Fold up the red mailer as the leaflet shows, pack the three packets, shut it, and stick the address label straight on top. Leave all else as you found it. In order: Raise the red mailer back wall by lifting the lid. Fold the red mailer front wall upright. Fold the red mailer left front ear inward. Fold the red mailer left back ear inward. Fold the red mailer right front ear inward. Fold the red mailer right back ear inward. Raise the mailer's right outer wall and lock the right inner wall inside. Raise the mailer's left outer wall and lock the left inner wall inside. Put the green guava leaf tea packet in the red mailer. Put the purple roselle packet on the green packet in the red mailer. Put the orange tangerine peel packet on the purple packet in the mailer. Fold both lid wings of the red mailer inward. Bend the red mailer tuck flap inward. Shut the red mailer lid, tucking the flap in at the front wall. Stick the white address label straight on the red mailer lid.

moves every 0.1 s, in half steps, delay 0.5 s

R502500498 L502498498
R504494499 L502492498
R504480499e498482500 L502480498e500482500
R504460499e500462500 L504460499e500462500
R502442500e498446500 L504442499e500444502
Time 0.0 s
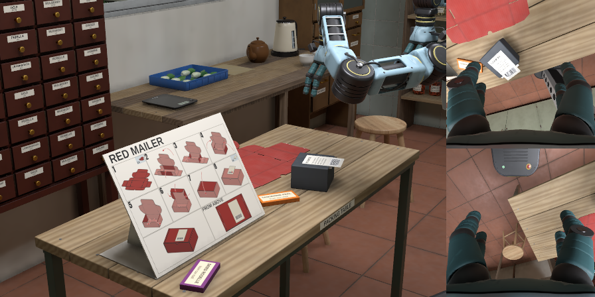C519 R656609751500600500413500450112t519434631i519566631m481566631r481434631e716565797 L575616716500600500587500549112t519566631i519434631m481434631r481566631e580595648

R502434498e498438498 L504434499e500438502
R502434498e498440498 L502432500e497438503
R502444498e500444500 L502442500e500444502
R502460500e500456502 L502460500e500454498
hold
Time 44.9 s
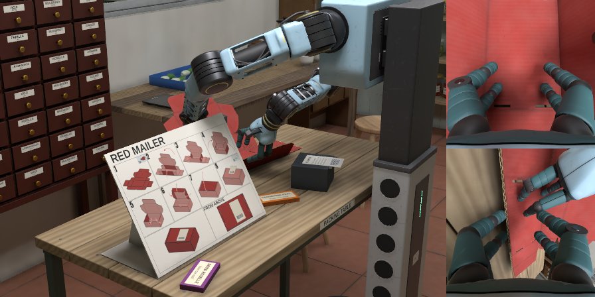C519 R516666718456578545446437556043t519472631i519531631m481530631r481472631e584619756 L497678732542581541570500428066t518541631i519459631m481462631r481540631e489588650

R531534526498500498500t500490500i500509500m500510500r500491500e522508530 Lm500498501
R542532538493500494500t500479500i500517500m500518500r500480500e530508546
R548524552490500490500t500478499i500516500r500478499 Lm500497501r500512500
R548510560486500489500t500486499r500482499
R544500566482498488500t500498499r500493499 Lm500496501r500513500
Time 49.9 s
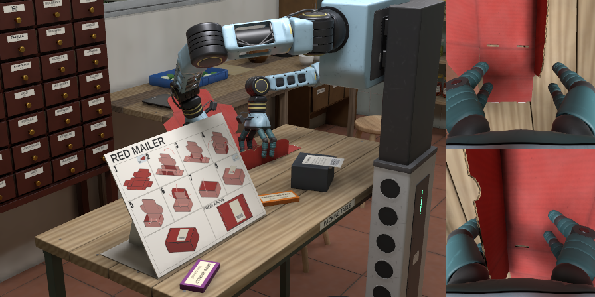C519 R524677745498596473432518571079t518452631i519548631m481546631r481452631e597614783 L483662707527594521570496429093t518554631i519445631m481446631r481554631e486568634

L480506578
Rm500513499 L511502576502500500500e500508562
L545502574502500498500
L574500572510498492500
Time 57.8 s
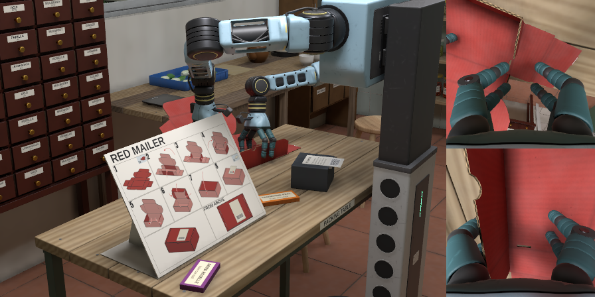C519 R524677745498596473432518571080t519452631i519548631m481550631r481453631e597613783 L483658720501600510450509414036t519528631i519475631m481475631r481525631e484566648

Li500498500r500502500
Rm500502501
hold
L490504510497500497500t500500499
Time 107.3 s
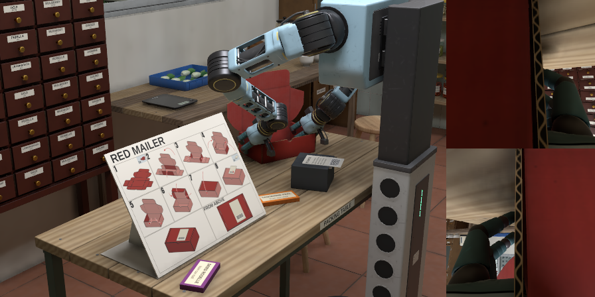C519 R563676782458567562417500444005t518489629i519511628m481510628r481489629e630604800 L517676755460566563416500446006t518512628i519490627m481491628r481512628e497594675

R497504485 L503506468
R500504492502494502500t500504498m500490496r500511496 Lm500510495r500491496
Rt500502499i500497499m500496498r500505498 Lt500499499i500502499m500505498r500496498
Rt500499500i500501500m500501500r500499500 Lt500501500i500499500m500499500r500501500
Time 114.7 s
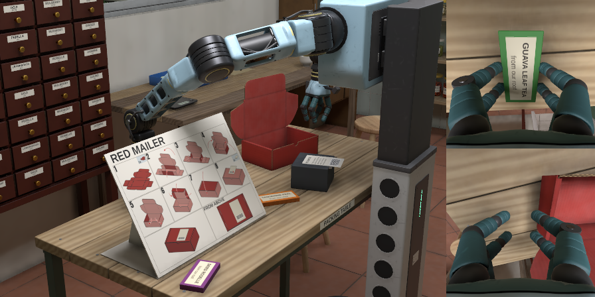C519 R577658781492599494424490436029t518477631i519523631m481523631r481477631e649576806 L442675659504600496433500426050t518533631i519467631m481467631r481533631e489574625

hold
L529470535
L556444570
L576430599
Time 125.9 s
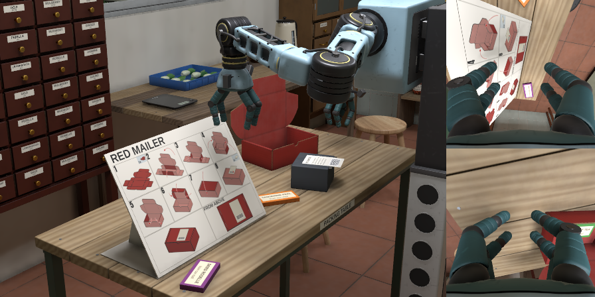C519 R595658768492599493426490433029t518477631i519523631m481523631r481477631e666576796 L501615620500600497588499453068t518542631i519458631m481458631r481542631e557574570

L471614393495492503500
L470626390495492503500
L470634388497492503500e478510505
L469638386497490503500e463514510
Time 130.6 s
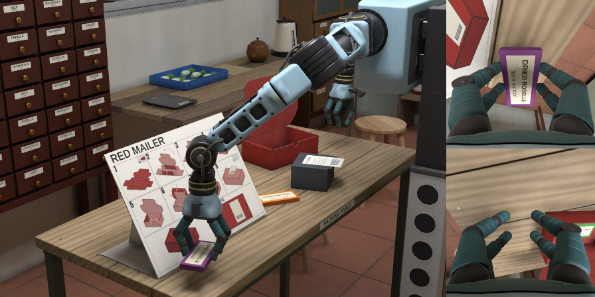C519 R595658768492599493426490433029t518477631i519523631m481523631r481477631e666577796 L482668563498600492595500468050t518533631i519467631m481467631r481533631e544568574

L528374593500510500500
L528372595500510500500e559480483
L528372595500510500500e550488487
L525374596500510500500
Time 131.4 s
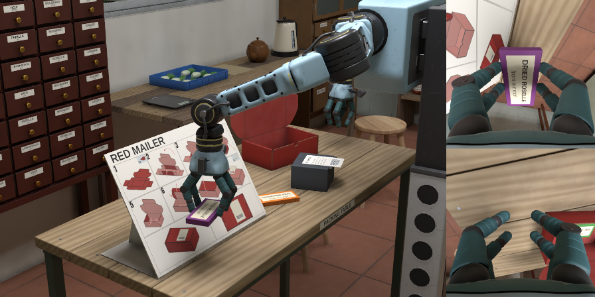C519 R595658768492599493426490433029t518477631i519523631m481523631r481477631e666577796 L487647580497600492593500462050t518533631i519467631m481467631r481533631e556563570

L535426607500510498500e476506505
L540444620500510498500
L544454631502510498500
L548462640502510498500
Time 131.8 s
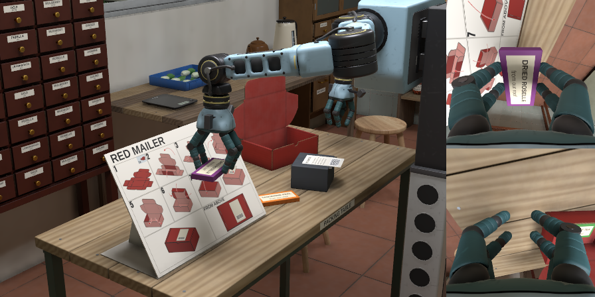C519 R595658768492599493426490433029t518477631i519523631m481523631r481477631e666576796 L491625597496600492591500458050t518533631i519467631m481467631r481533631e562561568

L551464645502510498500
L550466649500510498500
L552468649500512498500
L552470649502512498500
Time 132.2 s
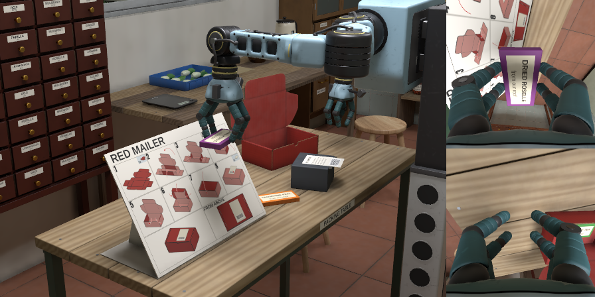C519 R595658768492599493426490433029t518477631i519523631m481523631r481477631e666577796 L496615612496600492589500454050t518533631i519467631m481467631r481533631e559562569

L554472650502512498500
L554478650502512498500
Re498500500 L555486652502512498500e383502625
L555496652502512498500e394500640
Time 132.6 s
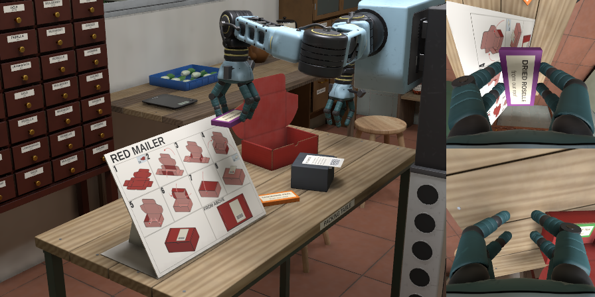C519 R595658768492599493426490433029t518477631i519523631m481523631r481477631e666577796 L503610635496600492586500449050t518533631i519467631m481467631r481533631e547562573

L555504652502510500500e408498651
L555508652500510500500e422500661
L557510653502512500500e440502665
L557510653502512500500e458500667
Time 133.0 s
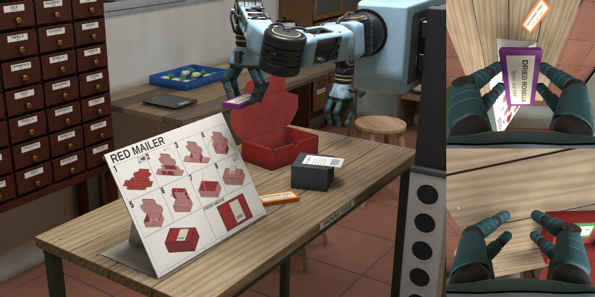C519 R595658768492599493426490433029t518477631i519523631m481523631r481477631e666577796 L511606659495600493582500443050t518533631i519467631m481467631r481533631e528563586

L556510650502512500500
L554516640502510500500
L550524629502510498500
L545538615502510498500
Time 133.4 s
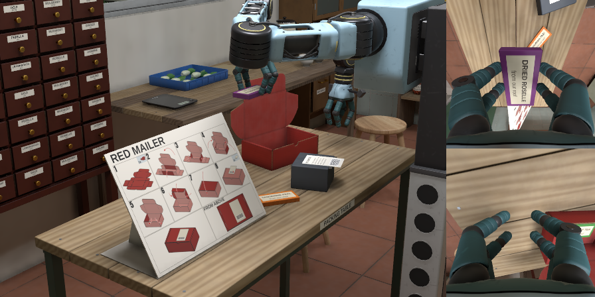C519 R595658768492599493426490433029t518477631i519523631m481523631r481477631e666577796 L519606683495600493579499439050t518533631i519467631m481467631r481533631e512564609

L542552604502510498500
L541574598502508500500
L542594596502508500500
L542608596504508501500e538542593
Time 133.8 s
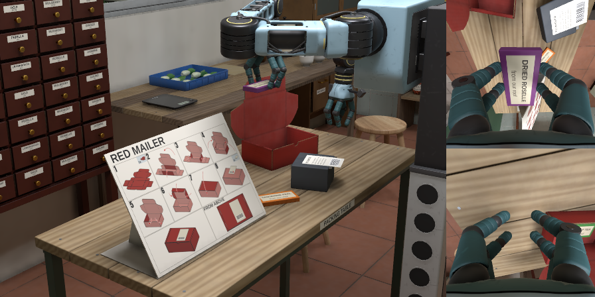C519 R595659768492599493426490433029t518477631i519523631m481523631r481477631e666576796 L528608707495600493575499434050t518533631i519467631m481467631r481533631e506564636

L544614596504508501500
L544618596504508501500
L544618596502510500500
L541620591502510500500
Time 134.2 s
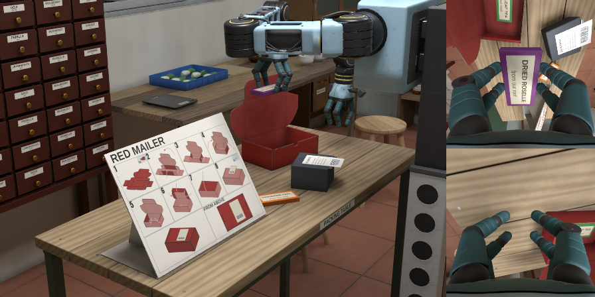C519 R595658768492599493426490433029t518477631i519523631m481523631r481477631e666576796 L534617724495600493572499431050t518533631i519467631m481467631r481533631e509567655

L538620585
L528614564504506501500
L521610542
L512620521e556550525
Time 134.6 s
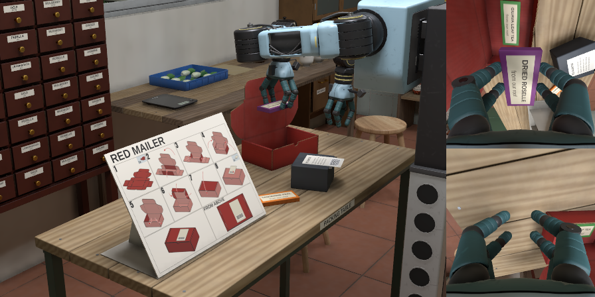C519 R595659768492599493426490433029t518477631i519523631m481523631r481477631e667577796 L541635740494600493569499428050t518533631i519467631m481467631r481533631e516574670

L506630508e557554519
L502612500e548546513
L501580496t500495499i500507499m500507499r500493499e535534508
L501542496t500498500i500502500m500502500r500498500
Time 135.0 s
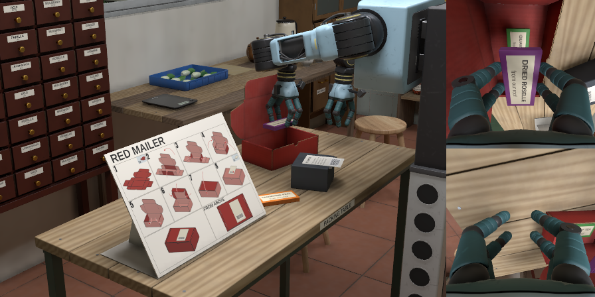C519 R595659768492599493426490433029t518477631i519523631m481523631r481477631e666577796 L546654753494600493566498425050t518533631i519467631m481467631r481533631e529583683

Lt500501500i500499500m500499500r500501500
Lt500503500i500497500m500497500r500503500
Lt500505500i500495500m500495500r500505500
Lt500506500i500494500m500494500r500506500
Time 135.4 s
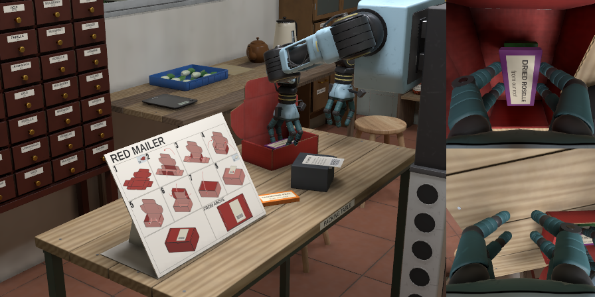C519 R595659768492599493426490433029t518477631i519523631m481523631r481477631e666577796 L547674755494600493566499425050t518533631i519467631m481467631r481533631e539593687

Lt500504500i500496500m500496500r500504500
hold
hold
hold
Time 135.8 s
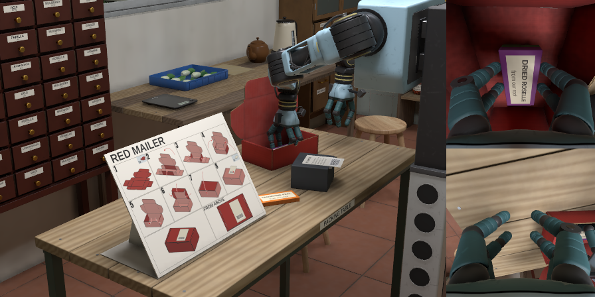C519 R595659768492599493426490433029t518477631i519523631m481523631r481477631e666576796 L547677755494600494566499425055t518535631i519464631m481465631r481535631e540594687

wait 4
R500494498 L499494496
R500480498e500482500 L499480496e500482500
R500462498e500464500 L499462496e502464500
R501448496e498448500 L501448496e504448501
R501446496e498446502 L503446497e506446501
R501456496e498456502 L503456497e505456503
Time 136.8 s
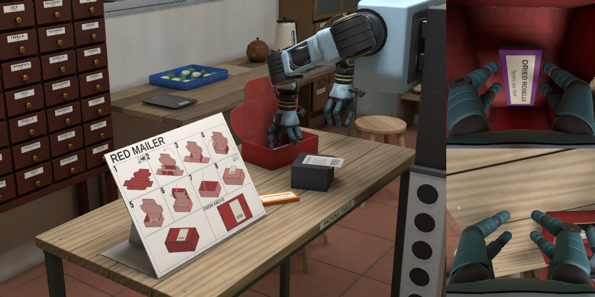C519 R595659768492599493426490433029t518477631i519523631m481523631r481477631e666576796 L547677755494600494566500425064t518540631i519460631m481460631r481540631e540594687

hold
hold
hold
hold
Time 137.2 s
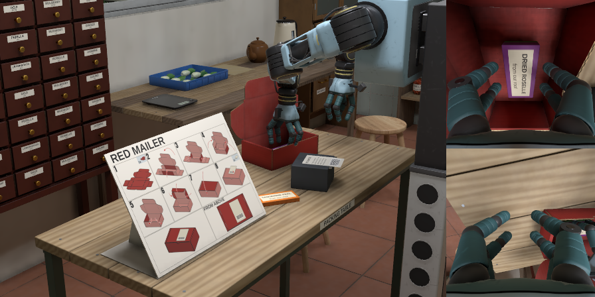C519 R595653768492599493426490433029t518477631i519523631m481523631r481477631e667572796 L547671755494600494566500425064t518540631i519460631m481460631r481540631e539589687

R500498498 L497470495
L494446490502502500500
L491432475502504500500
L488436454502508498500
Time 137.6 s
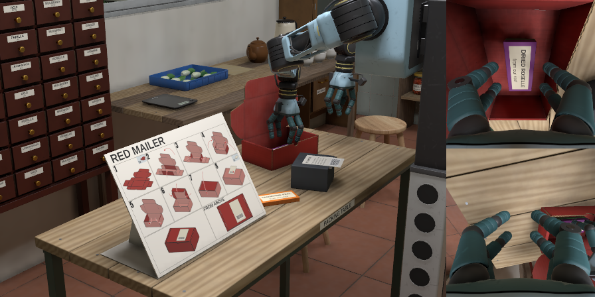C519 R595649768492599493426490433029t518477631i519523631m481523631r481477631e666566796 L547667755494600494566500425064t518540631i519460631m481460631r481540631e540584687

L485444423500512498500
L483452396501516496500
L479462370501518494500e410472391
L479474351499520494500t500503500i500498500m500497500r500503500
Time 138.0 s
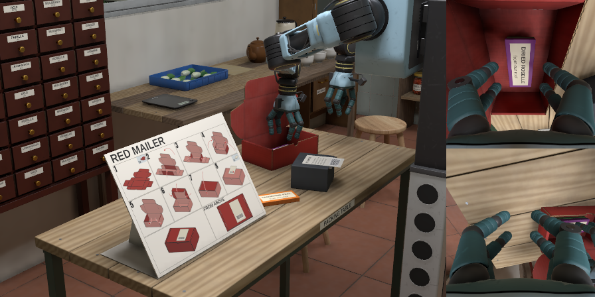C519 R595649768492599493426490433029t518477631i519523631m481523631r481477631e666566796 L547661754494600495565500424064t518540631i519460631m481460631r481540631e535581685

L478488339499520494500
L477500331499522494500t500502500m500498500r500502500
L476508328499522494500
L476514326499522494500e471478339
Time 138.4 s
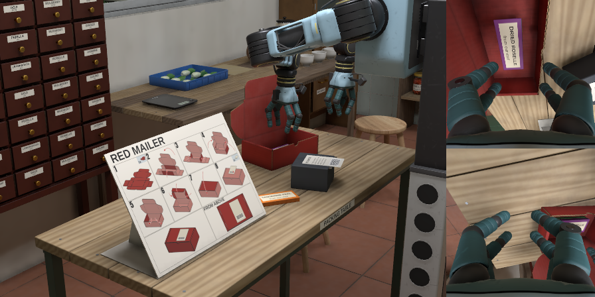C519 R595649768492599493426490433029t518477631i519523631m481523631r481477631e666566796 L544653743494600497560501420064t518540631i519460631m481460631r481540631e525578677

L476520326499520494500e488478337
L478526329501520494500e503472335
L479536333501520494500
L479544339501520496500
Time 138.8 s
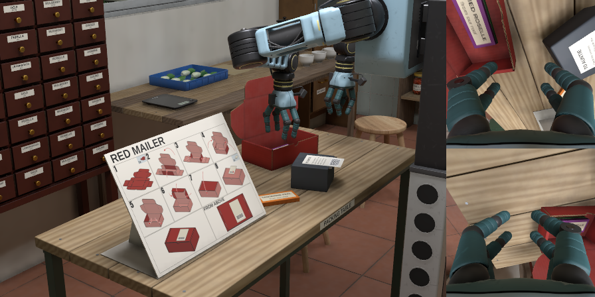C519 R595649768492599493426490433029t518477631i519523631m481523631r481477631e666566796 L540651718497600499550501414068t518542631i519458631m481458631r481542631e512574655

L481558344501520496500
L482566356501518496500
L487552396
L493530441498508498500
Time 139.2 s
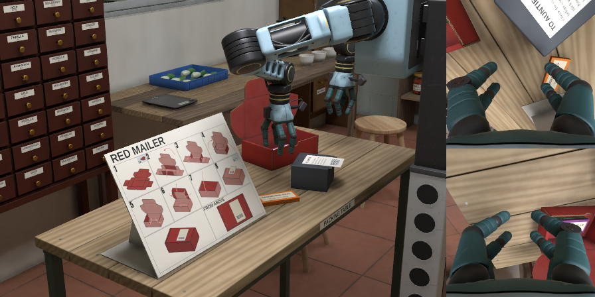C519 R595649768492599493426490433029t518477631i519523631m481523631r481477631e667566796 L535655688500600501539501408068t518542631i519458631m481458631r481542631e510570622

L499510477
hold
hold
hold
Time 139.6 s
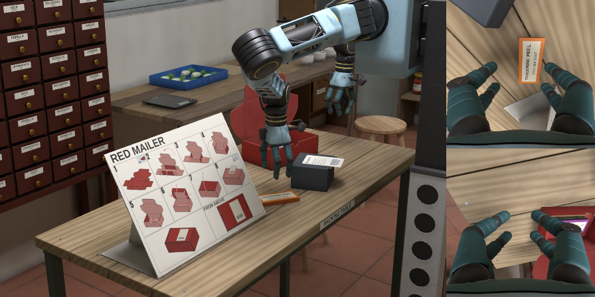C519 R595648768492599493426490433029t518477631i519523631m481523631r481477631e666566796 L532664667502600502530501405068t518542631i519458631m481458631r481542631e515568605

hold
hold
L502498500
hold
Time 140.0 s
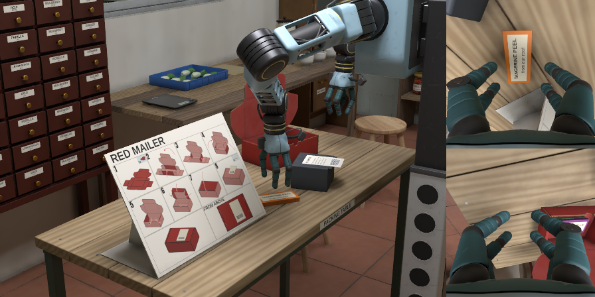C519 R595649768492599493426490433029t518477631i519523631m481523631r481477631e666566796 L532666662503600501527500404068t518542631i519458631m481458631r481542631e518568600

hold
L503518505500498500500
L505538507502496502500
L506554510500494502500
L505560507
L503560505
L502558500e493526531
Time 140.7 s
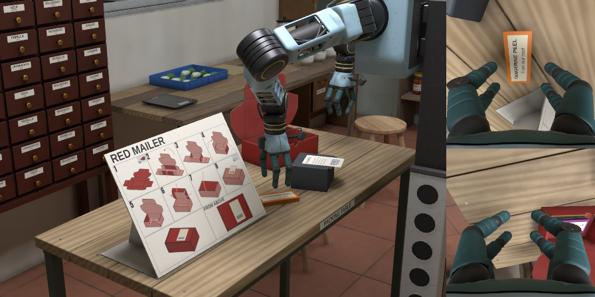C519 R595649768492599493426490433029t518477631i519523631m481523631r481477631e666566796 L532666662503600501527500404068t518542631i519458631m481458631r481542631e518568600

L502542498502500500500e495518523
hold
hold
Lt500494500i500506500m500506500r500494500
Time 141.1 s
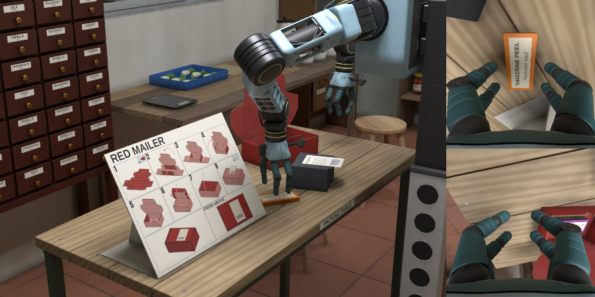C519 R595648768492599493426490433029t518477631i519523631m481523631r481477631e666566796 L532673664502600501530500404068t518542631i519458631m481458631r481542631e516572604

Lt500488500i500512500m500512500r500488500
Lt500488500m500512500r500488500
Lt500497500i500505500m500505500r500495500
Lt500495499i500510498m500509498r500491498
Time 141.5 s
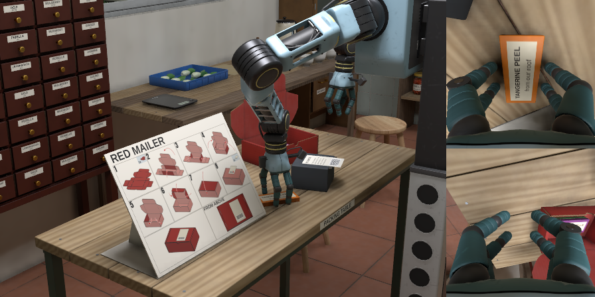C519 R595649768492599493426490433029t518477631i519523631m481523631r481477631e666566796 L532681664502600501530500405068t518542631i519458631m481458631r481542631e515575608

Lt500493499i500513498m500512498r500489498
L500496500
L500476500
L500452500i500511498
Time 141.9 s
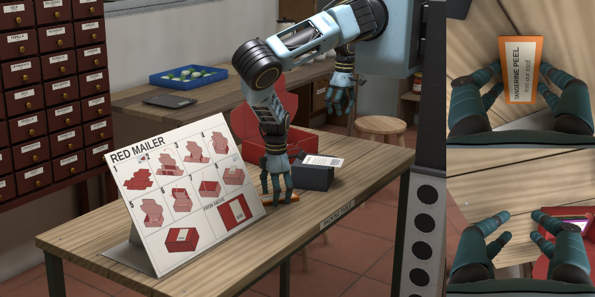C519 R595649768492599493426490433029t518477631i519523631m481523631r481477631e666566796 L532681664502600501530500405052t518534631i519465631m481466631r481534632e515575608

L502432498
L502428498
L502446498
L502470498
hold
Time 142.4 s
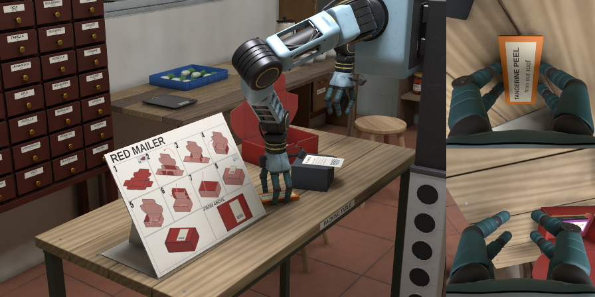C519 R595649768492599493426490433029t518477631i519523631m481523631r481477631e666567796 L532679664502600501530501405050t518533631i519467631m481467631r481533631e515575608

hold
hold
hold
L488464532500494500500
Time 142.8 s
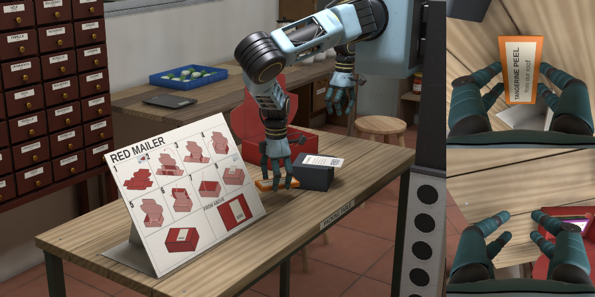C519 R595648768492599493426490433029t518477631i519523631m481523631r481477631e666567796 L532669664502600501530501405050t518533631i519467631m481467631r481533631e517570602

L475430564500490500500
L466404593500486500500
L468402602500484500500e467478562
L476412605500484500500e464476576
L483424611500484500500
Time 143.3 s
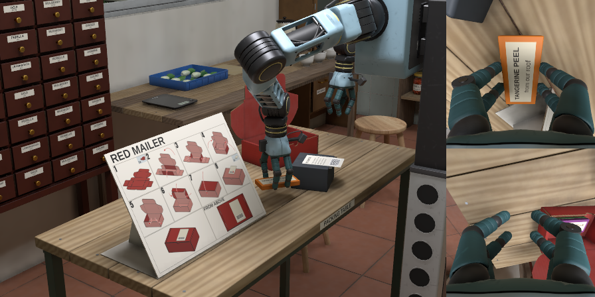C519 R595649768492599493426490433029t518477631i519523631m481523631r481477631e666567796 L532668664502600501530501405050t518533631i519467631m481467631r481533631e517569602

L493436621500484500500
L501446631500484500500
L508456642502482500500
L515464649502482500500
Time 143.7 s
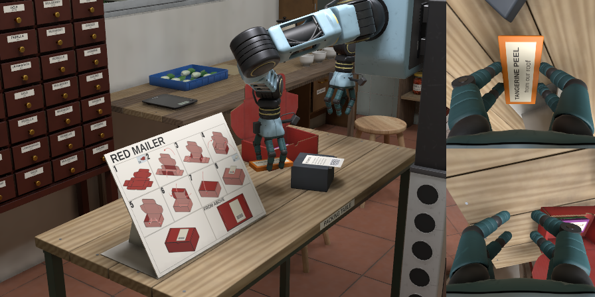C519 R595649768492599493426490433029t518477631i519523631m481523631r481477631e666567796 L527655678502600501537500407050t518533631i519467631m481467631r481533631e512566611

L521474650502482500500
L527482650502482500500e518508644
L532496639502482500500e529510634
L534506627502484500500e537512623
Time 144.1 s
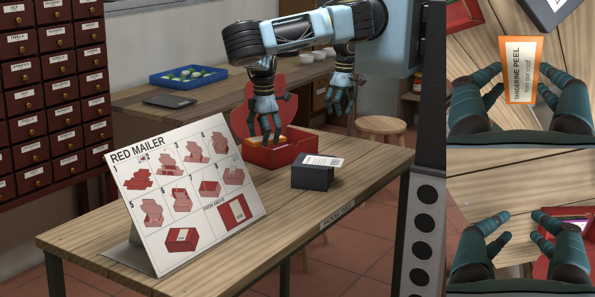C519 R595648768492599493426490433029t518477631i519523631m481523631r481477631e666566796 L526645695502600501545500410050t518533631i519467631m481467631r481533631e508565624

L540524612502486500500
L544540603504486501500
L550558594504486501500
L552572586504488501500
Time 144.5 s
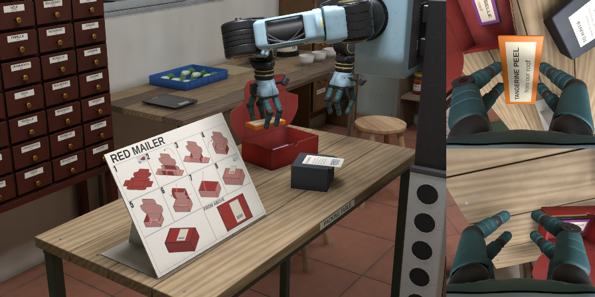C519 R595649768492599493426490433029t518477631i519523631m481523631r481477631e666566796 L528641719502600501553499415050t518533631i519467631m481467631r481533631e508566647

L546580566503490503500
L535586545
L519602523
L506614508502498500500e555554527
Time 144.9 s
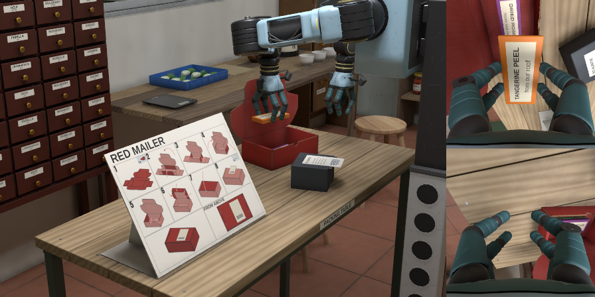C519 R595649768492599493426490433029t518477631i519523631m481523631r481477631e667566796 L536644741503600501561499421050t518533631i519467631m481467631r481533631e518571670

L500602500
L499574496t500495499i500508499m500508499r500492499
L499542496t500498500i500503500m500503500r500497500
Lt500501500i500499500m500499500r500501500
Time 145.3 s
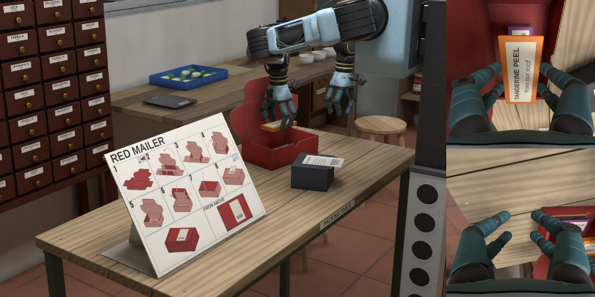C519 R595649768492599493426490433029t518477631i519523631m481523631r481477631e666566796 L543657752502600501566500425050t518533631i519467631m481467631r481533631e528579680

Lt500503500i500497500m500497500r500503500
Lt500505500i500495500m500495500r500505500
L499500496t500506500i500494500m500494500r500506500
Lt500504500i500496500m500496500r500504500
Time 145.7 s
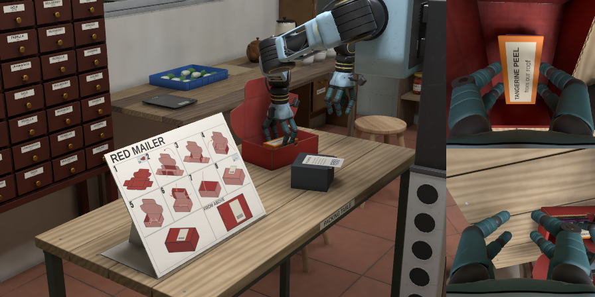C519 R595649768492599493426490433029t518477631i519523631m481523631r481477631e666566796 L543671753503600501566499425050t518533631i519467631m481467631r481533631e534584682

hold
hold
hold
hold
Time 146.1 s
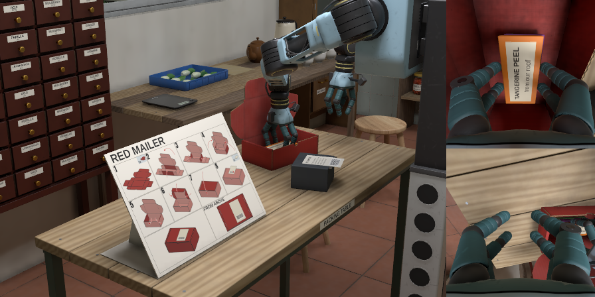C519 R595649768492599493426490433029t518477631i519523631m481523631r481477631e666566796 L543673753502600502566500425058t518537631i519463631m481463631r481537631e535585682

hold
hold
L499498496
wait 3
R468472488490526506500 L501450494
R436444483479552510500t500502500i500498500m500498500r500501500 L503404488502502498500t500499500i500501500m500501500r500499500
R411424484470574514500t500505498i500493498m500493498r500506498 L498368473505502495500t500496500i500507500m500507500r500494500e422434457
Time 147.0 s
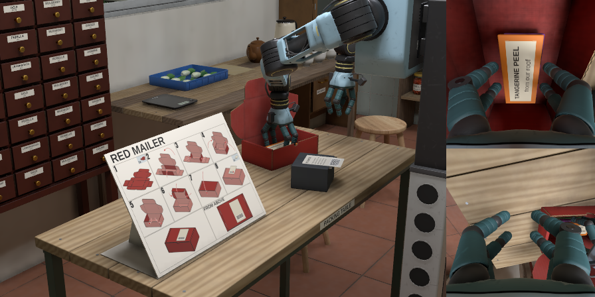C519 R595649768492599493426490433029t518477631i519523631m481523631r481477631e666566796 L543673753502600502566500425064t518540631i519460631m481460631r481540631e535586682

R408424491464580512500t500501500i500499500m500499500r500501500 L491362457508502492500t500495500i500505500m500504500r500496500
R415432505462580512500 L483364439511500486500t500497500i500504500m500504500r500496500
R425442522459580509500m500502501 L478368425514500483500t500493499i500509499m500509499r500491499
R436452537457580507500i500501500m500501500 L469374421517500479500t500499500i500502500m500502500r500498500
R442460548454578506500 L458382423519502478500t500495500i500508499m500507499r500493499
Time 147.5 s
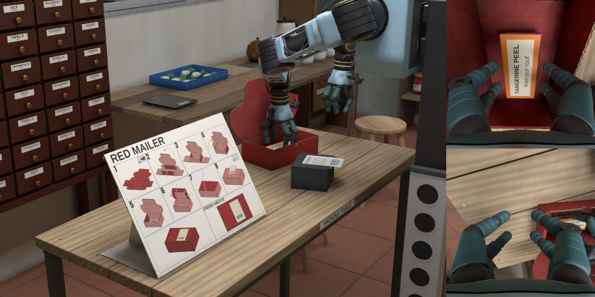C519 R591645767489599490420486442029t518478631i519523631m481523631r481477631e665566796 L543668752502600502566500425064t518540631i519460631m481460631r481540631e531583681

R450468556452576503500 L440394429522502474500t500499500i500502500m500502500r500498500e455466375
R459476564451574501500 L425406435523502472500t500495499i500507499m500507499r500493499
R472490576449572499500 L405420441528502469500t500499500i500501500m500501500r500499500
R487502585447568498500 L394434451530502468500t500496500i500506499m500506499r500494499
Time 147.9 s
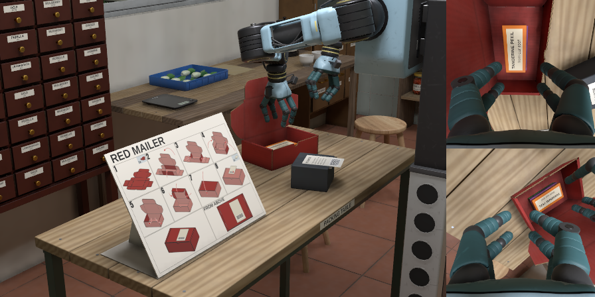C519 R577634768476595478405473486026t518479631i519521631m481521631r481479631e663566797 L541646745508599509566501425052t518535631i519467631m481467631r481534631e517573668

R500518588451560497500 L394456463530500468500t500496501i500501501m500501501r500498501
R508528582458550496500 L400480479527500471500t500498500i500503500m500503500r500496500
R502536554472534498500 L408508499522500474500t500497501i500501501m500501501r500498501
R494538525484522498500 L414534515519500478500t500498500i500503500m500503500r500497500
